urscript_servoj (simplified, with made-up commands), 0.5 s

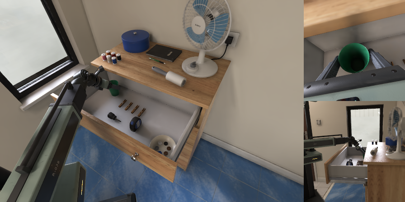R joints -79 102 -27 -55 -138, 295 734 69, 48 48 -73, 71 -71 0, 83. Torso joints 525. Camera 395 -87 724, 13 68 -72, 97 -23 -4
servoj([-1.3740, 0.102, -0.4793, -0.9681, -2.4038])
rq_move(63)
set_torso([0.525])

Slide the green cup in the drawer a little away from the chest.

rq_move(77)
